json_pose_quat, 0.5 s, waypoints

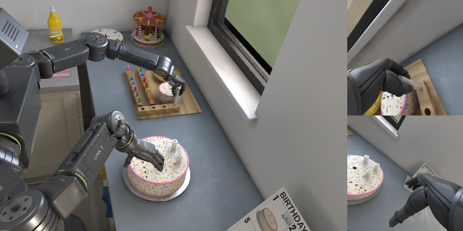R 462 -181 1182, 0 0 -100, 100 0 0, 81, tips 13 -10 103, 18 89 104, 3 90 105, -11 90 102, -24 88 86. L 689 384 998, 0 0 -100, -92 -39 0, 14, tips 13 -25 105, 20 -51 105, 5 -53 106, -8 -34 50, -17 -33 46. Base. Camera 371 -753 1909, 20 72 -67, 98 -16 12
{"right": {"position": [0.462, -0.181, 1.182], "rotation": [0.000, -0.708, -0.707, -0.001], "gripper": 0.081, "thumb": [0.013, -0.010, 0.103], "index": [0.018, 0.089, 0.104], "middle": [0.003, 0.090, 0.105], "ring": [-0.011, 0.090, 0.102], "little": [-0.024, 0.088, 0.086]}, "left": {"position": [0.689, 0.384, 0.998], "rotation": [0.001, -0.834, 0.552, 0.001], "gripper": 0.014, "thumb": [0.013, -0.025, 0.105], "index": [0.020, -0.051, 0.105], "middle": [0.005, -0.053, 0.106], "ring": [-0.008, -0.034, 0.050], "little": [-0.017, -0.033, 0.046]}, "base": [0.000, 0.000, 0.000]}

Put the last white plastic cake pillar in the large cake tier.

{"right": {"position": [0.462, -0.181, 1.181], "rotation": [0.001, -0.708, -0.707, -0.001]}, "left": {"position": [0.685, 0.377, 1.055], "rotation": [0.001, -0.830, 0.557, 0.001], "gripper": 0.000, "thumb": [0.013, -0.035, 0.102], "index": [0.019, -0.047, 0.103], "middle": [0.005, -0.047, 0.103], "ring": [-0.008, -0.035, 0.048], "little": [-0.018, -0.034, 0.043]}}
